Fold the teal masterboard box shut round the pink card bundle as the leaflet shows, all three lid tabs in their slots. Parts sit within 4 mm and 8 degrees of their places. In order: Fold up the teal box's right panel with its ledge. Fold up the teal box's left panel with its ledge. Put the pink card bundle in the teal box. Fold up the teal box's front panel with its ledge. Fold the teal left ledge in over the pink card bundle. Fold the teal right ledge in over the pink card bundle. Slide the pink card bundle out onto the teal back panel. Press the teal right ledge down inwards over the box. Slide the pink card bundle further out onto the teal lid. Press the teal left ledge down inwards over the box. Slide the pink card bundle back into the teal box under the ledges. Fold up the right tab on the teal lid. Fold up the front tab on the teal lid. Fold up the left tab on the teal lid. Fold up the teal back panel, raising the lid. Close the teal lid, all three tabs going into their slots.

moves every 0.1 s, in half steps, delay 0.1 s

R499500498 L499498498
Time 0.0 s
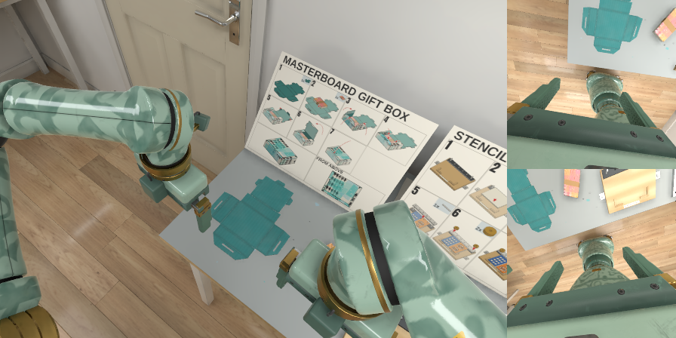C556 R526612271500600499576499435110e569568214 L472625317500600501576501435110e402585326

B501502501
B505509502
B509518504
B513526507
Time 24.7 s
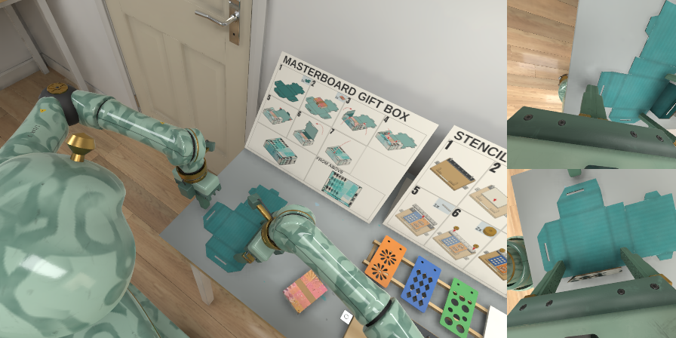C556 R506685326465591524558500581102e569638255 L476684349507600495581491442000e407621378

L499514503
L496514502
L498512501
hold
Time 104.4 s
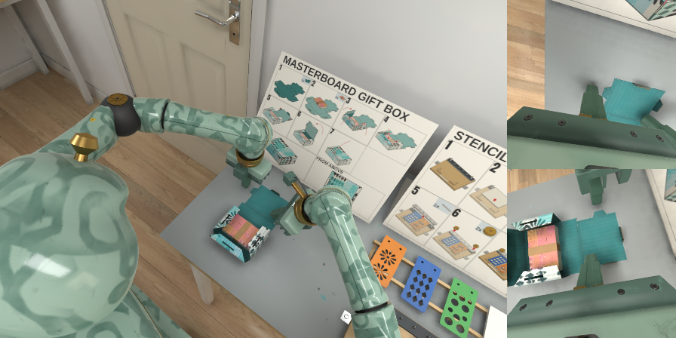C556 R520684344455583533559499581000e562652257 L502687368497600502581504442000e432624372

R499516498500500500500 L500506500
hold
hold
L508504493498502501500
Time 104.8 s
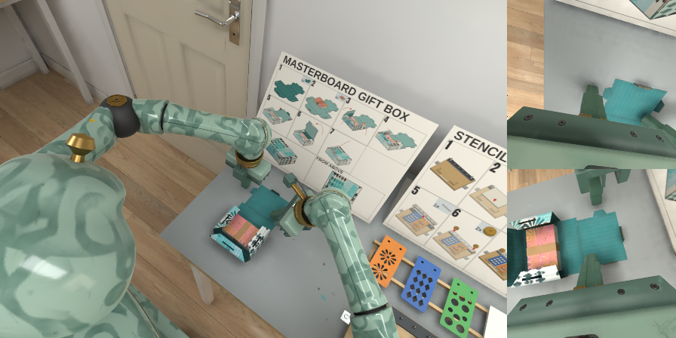C556 R520685344455583534559499581000e562653257 L502687368498600502581503442000e432625371

L516502487498504501500
L522500485500504500500
L517500489
L509500494
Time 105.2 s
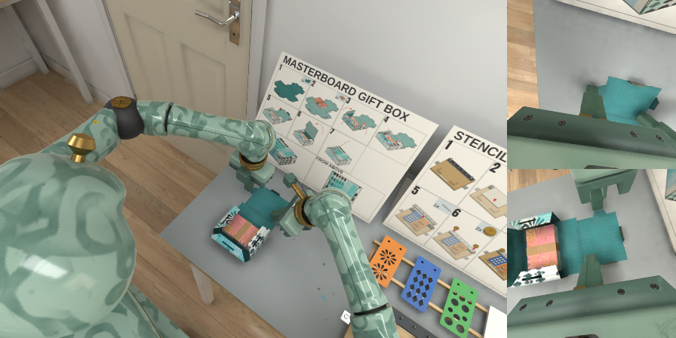C556 R520685344455583534559499581000e562653257 L505687366497600502580504440000e434625370

hold
L505498496
L505496496
L507494495497500497500
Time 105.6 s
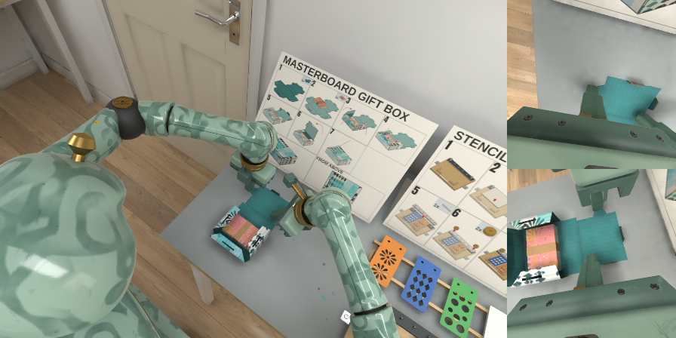C556 R520685344455583534559499581000e562653257 L505687366497600503580504440000e435625370

L507494495496500495500
L506494493496500495500
L508494493496500495500
L511494491495500493500
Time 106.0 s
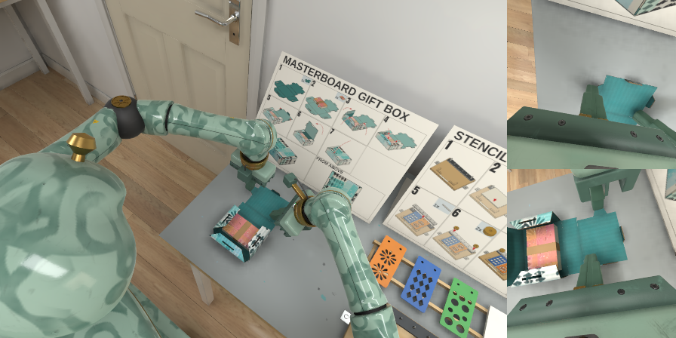C556 R520685344455583534559499581000e562653257 L505686366499600501580502441000e435625370

L511496491
L510502492496500495500
L509502494496500495500
L507506495495500493500
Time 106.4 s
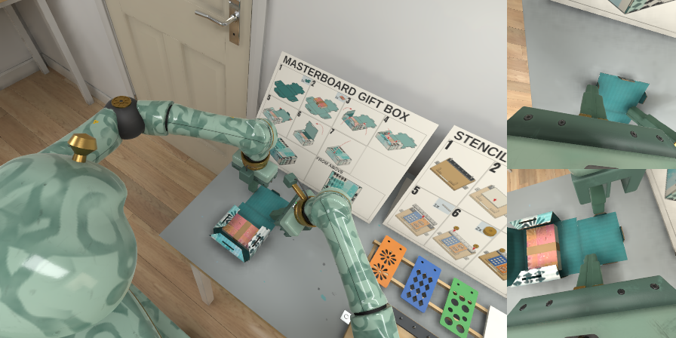C556 R520685344455583534559499581000e562653257 L508685364502600499580497441000e435625370

L505508496495502493500
L504508498
L502510499
hold
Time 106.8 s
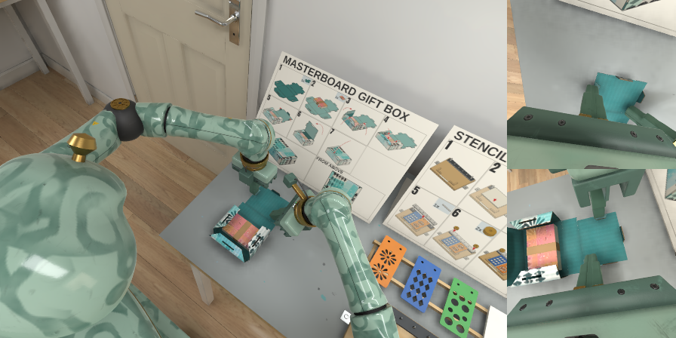C556 R520685344455583534559499581000e562653257 L508686363506600496580493440000e433627371

hold
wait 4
L498494501
L497484503
L497476503497500497500
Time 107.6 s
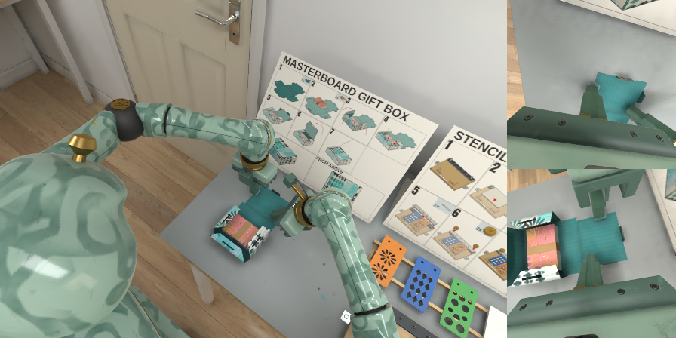C556 R520685344455583534559499581000e562653257 L508686363506600496580493440000e433627371

L497474503495500493500
L499482503
hold
hold
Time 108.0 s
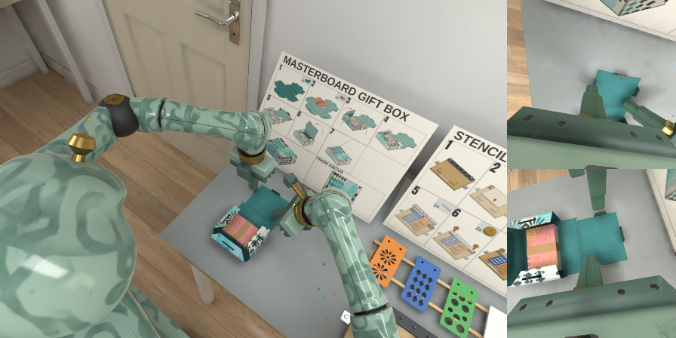C556 R520685344455583534559499581000e562653257 L508682364509599494579489440000e431625372

hold
hold
hold
L498490479515518494500e494502502
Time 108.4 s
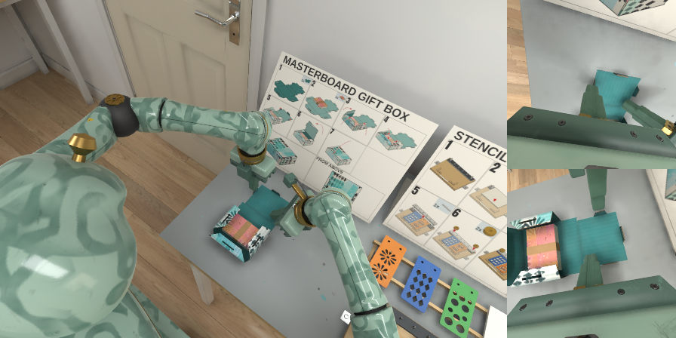C556 R520685344455583534559499581000e562653257 L508682364508599494579490440000e431625372

L497478460529536491500e491496504
L497474450537544489500
L497478450537544489500
L493484447536544487500
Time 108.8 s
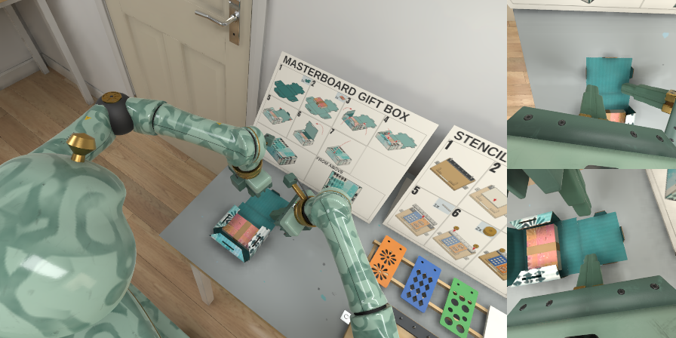C556 R520685344455583534559499581000e562653257 L507677354518597514558501419000e430623372

L491490445536544487500
L489498446536544487500
L487506447537544489500
L485516452537544489500
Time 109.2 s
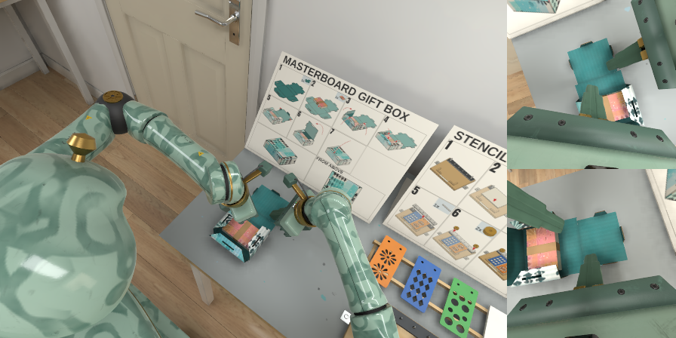C556 R520685344455583534559499581000e562653257 L505675344532590529534517408000e430623372

L485524459532542489500
L492526475521526494500
L499522492
L502520499500502500500
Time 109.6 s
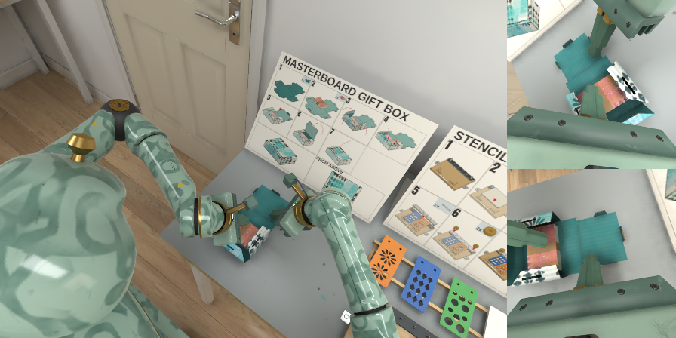C556 R520685344455583534559499581000e562653257 L503680337545581537514535407000e431628371

L500518500
L498514501
hold
hold
L498512501
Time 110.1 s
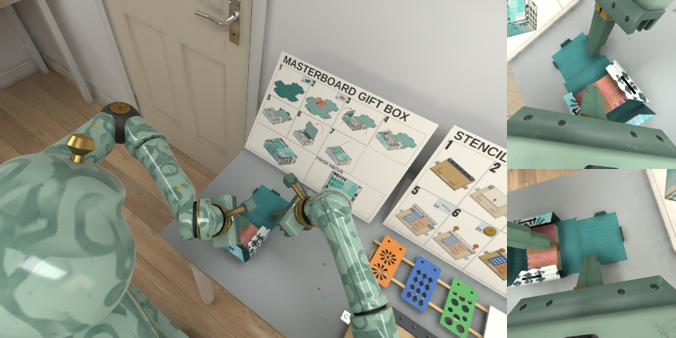C556 R520685344455583534559499581000e562653257 L503681337546581537514535407000e431630371

L498510501
L497510499
L497508497
L493510494
L493510492
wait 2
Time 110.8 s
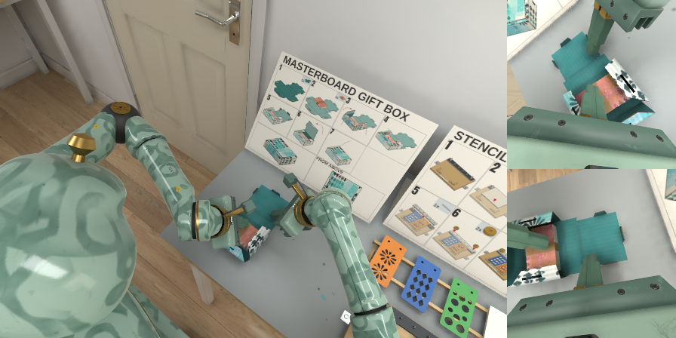C556 R520685344455583534559499581000e562653257 L502681336547581537514535407000e431630371

hold
L501510502
L501512502
L501514502
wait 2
R500502500
R502488499
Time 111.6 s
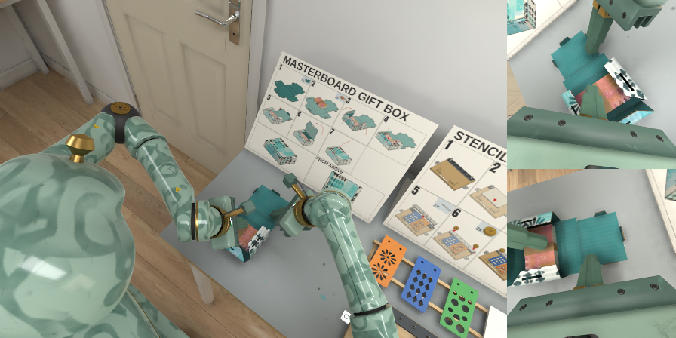C556 R520685344455583534559499581000e562653257 L502681336546581537514534407000e431630371

R506474498
R509466496
R511478495
R513492495
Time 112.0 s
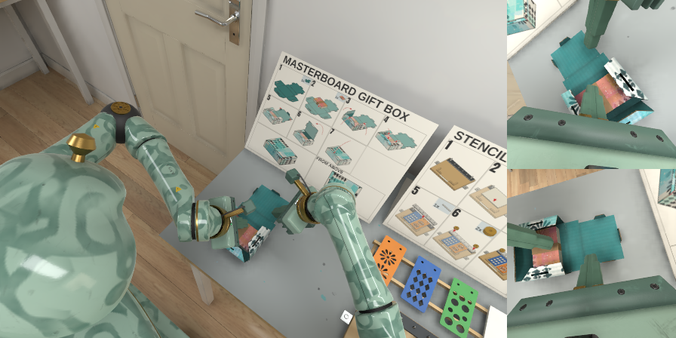C556 R522679344455583533559499581000e564650257 L502681336546581537513534407000e431630371

R513500495
R511502495497500499500
R511508495489500483500
R513514495477500464500
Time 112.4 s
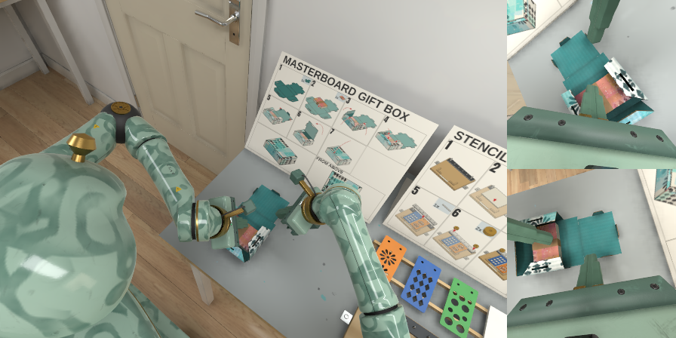C556 R524679342457584532559500581000e564649256 L502681336546581537513534407000e431630371

R511514495471502456500
R511514495470502454500
R511514495470500454500
R511514495474500457500
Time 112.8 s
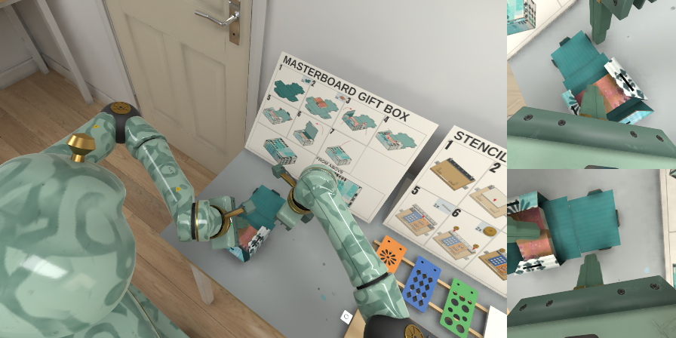C556 R526683341486598513559498581000e563640266 L502681336546581537513534407000e431630371

R507514497482502473500
R504516498
R502514499499500498500
R500512500
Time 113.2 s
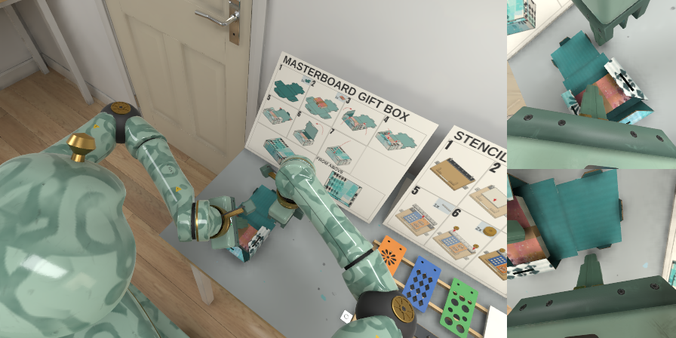C556 R528686341502600503559496581000e560635275 L502681336546581537513534407000e431630371

hold
hold
R500506500 L501516502
R500510500
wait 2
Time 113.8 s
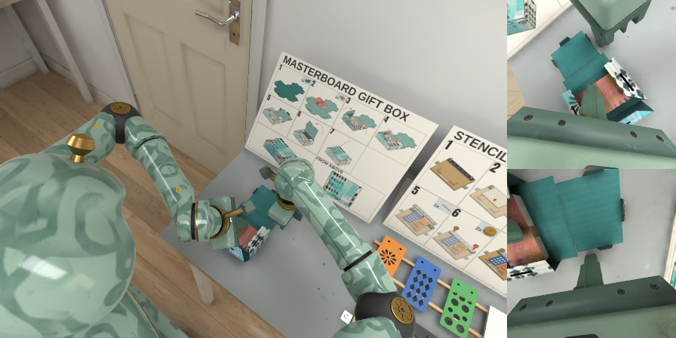C556 R528686341503600504559496581000e559636274 L502681336546581537513535407000e431630371

R490504497498502501500
R482502492498504501500
R478500488500504500500
R485500489
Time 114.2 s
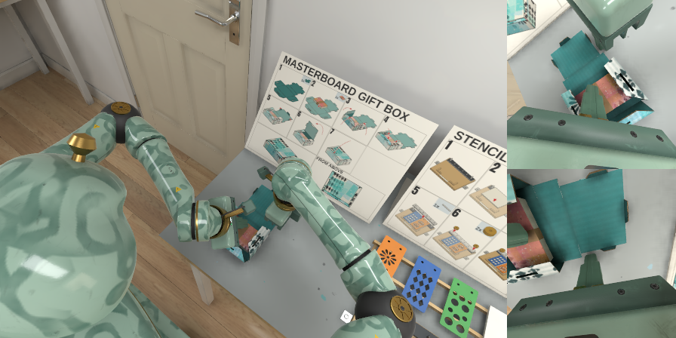C556 R525686339503600503560496580000e559635275 L502681336546581537513534407000e431630371

R495500493
R496500495
R496498495497500503500
R496494495493500505500
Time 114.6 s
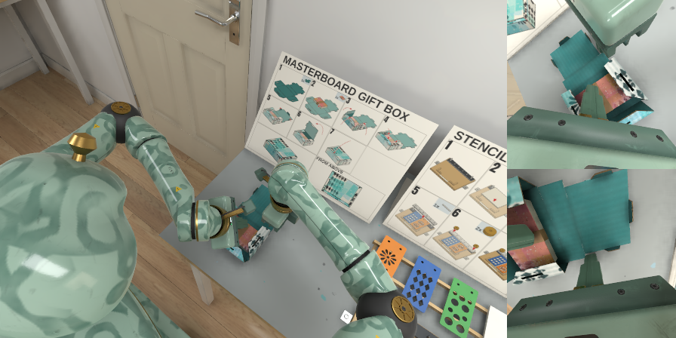C556 R525686339503600503561495579000e560635275 L502681336546581536513534407000e431630371

R494492496490498508500
R494490496489498511500
R493488494490500513500
R493486492493500516500
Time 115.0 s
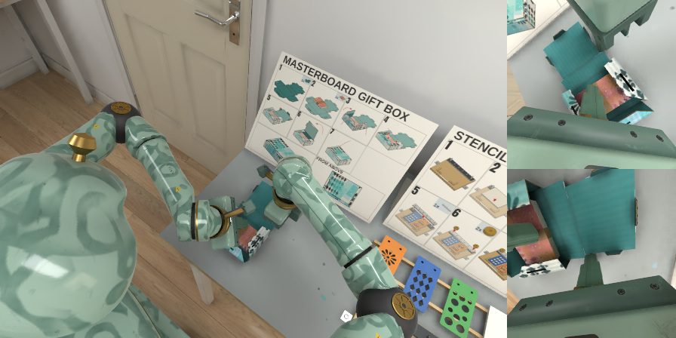C556 R524684338499600498561502579000e559633275 L502681336546581536513534407000e431630371

R490488491496500523500
R489492489501502528500
R488496487507502532500
R487500488515502533500e518546449
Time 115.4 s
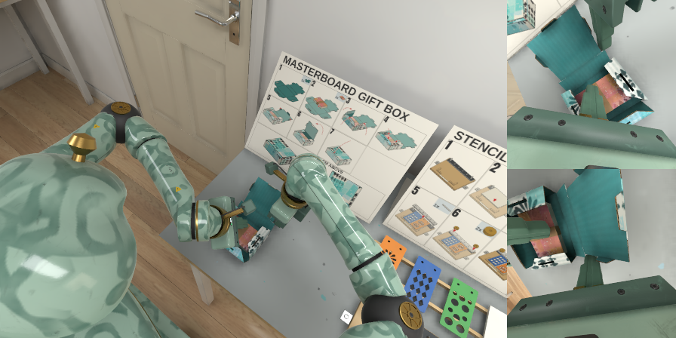C556 R523681337480598499561513579000e562635271 L502681336546581536513534407000e431630371

R484506487521504530500
R487506490525504524500
R488506492528502517500
R490504496529502508500
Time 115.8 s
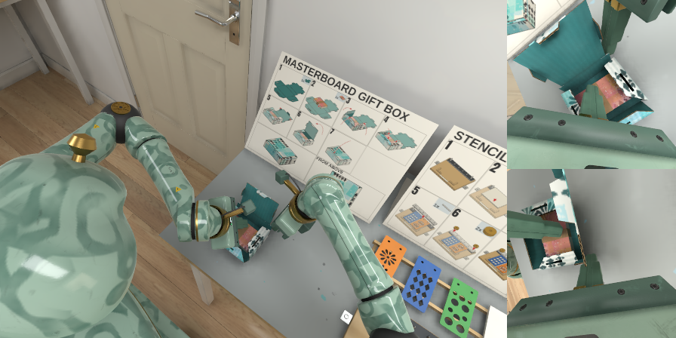C556 R520682335464592517560509579000e565645259 L502681336546581536513534407000e431630371

R494504496520500502500
hold
hold
R501500502
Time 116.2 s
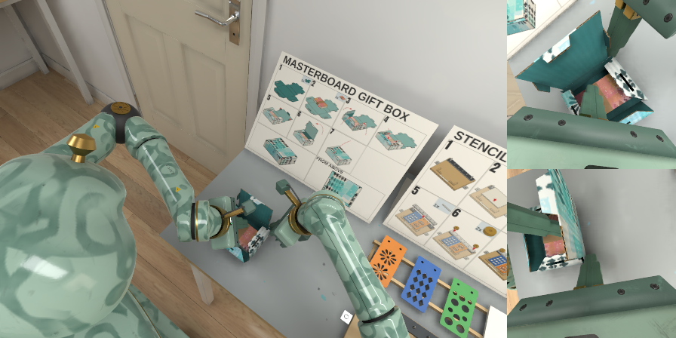C556 R519682334463589525560503580000e565648254 L502681336546581536513534407000e431630371

hold
hold
hold
R501500502
hold
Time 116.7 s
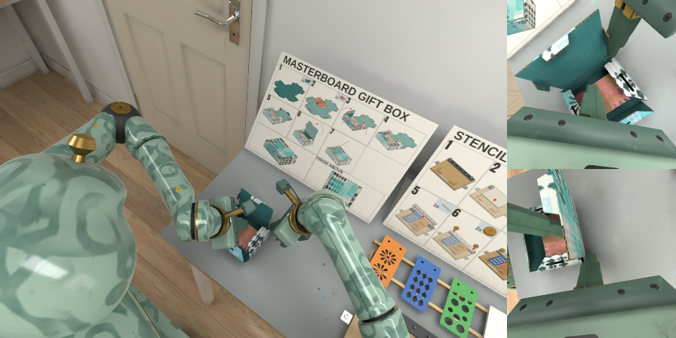C556 R519682334463589525560503580000e565648254 L502681336546581536513534407000e431630371

hold
hold
R509504507498502505500
R516506513497502508500
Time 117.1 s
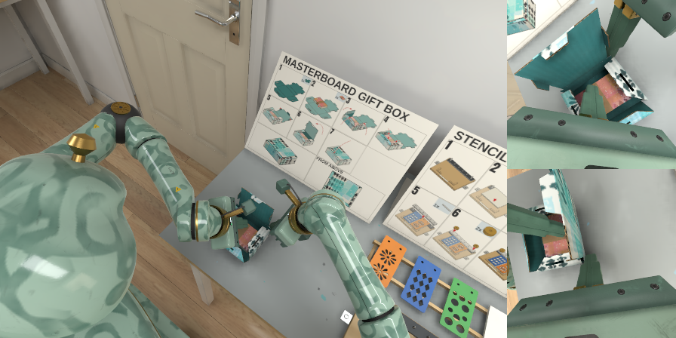C556 R519682334462589525560503580000e565648254 L502681336546581536513534407000e431630371

R525510518499500509500
R530512516503498507500
R533508506504496505500
R530502494504494500540
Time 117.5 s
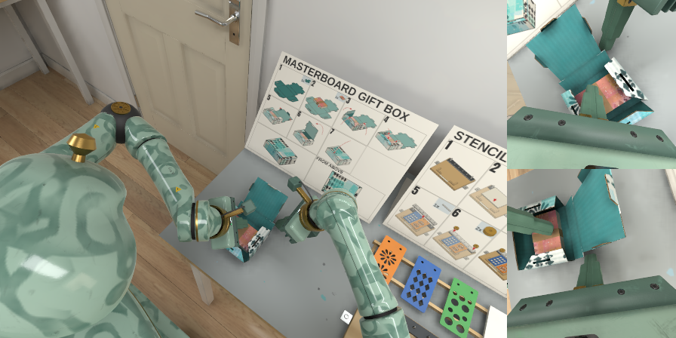C556 R525684337457587525559506580000e565650254 L502681336546581536513534407000e431630371

R511500478501490497540
R490498465499486498540
R481498458498484501540
R478498457498484501540
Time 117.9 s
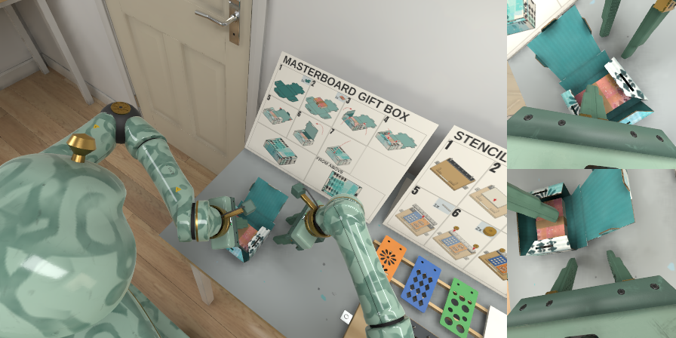C556 R525684332456587523553505585070e566649251 L502681336546581536513534407000e431630371

R478496457498484501529
R478496462498484501500
R479498480
R479500502498496501500
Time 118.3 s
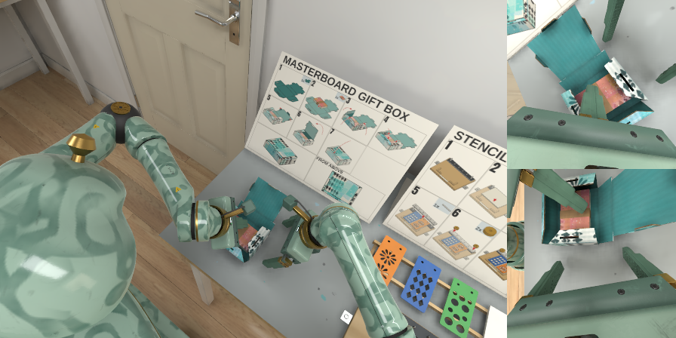C556 R521683324453587517543506590110e568649247 L502681336546581537513534407000e431630371

R479498511495496504500
R480498510493496505500
R486496503493498503500
R490494496494500502500
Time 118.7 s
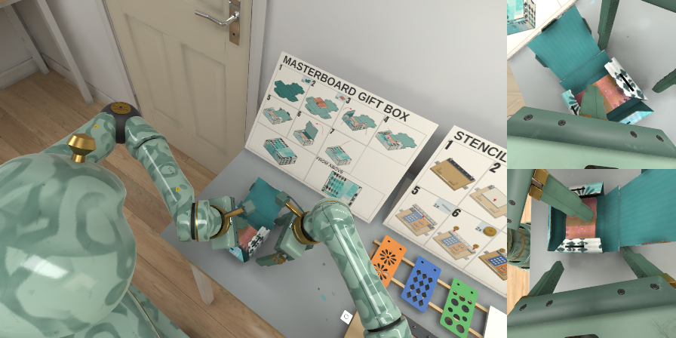C556 R516683325451586513541510591110e567649250 L502681336546581536513534407000e431630371

R492490490493500503500
R491490489493500503500
R487494488499502503500
R486500486507504501500
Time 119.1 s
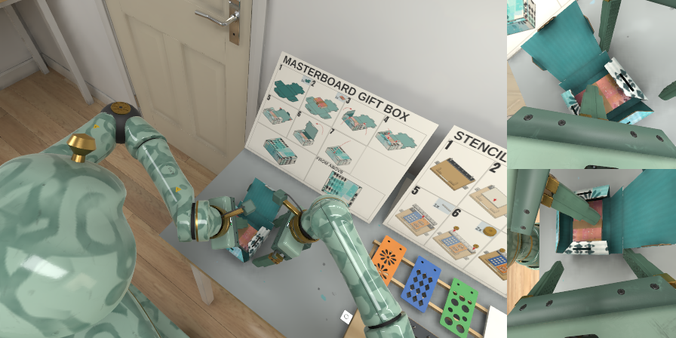C556 R514681323450586510542514590110e567647251 L502681336546581536513534407000e431630371

R487506488513502501500
R487510490518502501500
R489510494519504503500
R490508497515506505500
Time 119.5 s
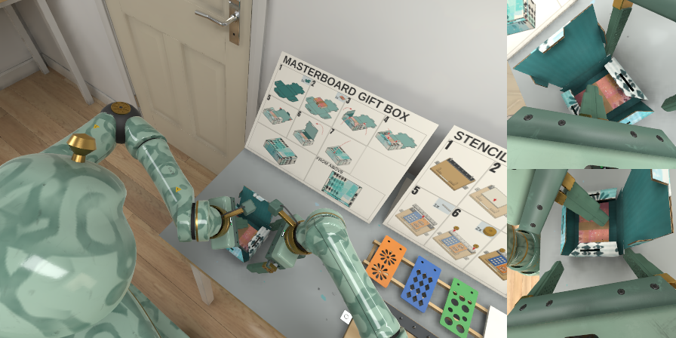C556 R511682320449584521544504590110e567651244 L502681336546581536513534407000e431630371

hold
R497502499501502502500
Re496506500
hold
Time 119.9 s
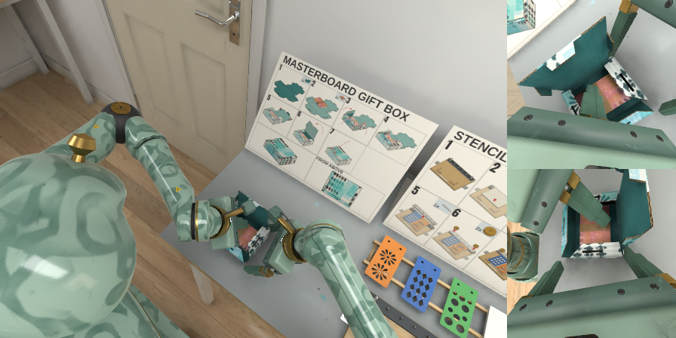C556 R510682320449582525546501589110e566653241 L502681336546581536513534407000e431630371

hold
hold
R493502505503510503500
R486504508507520506500
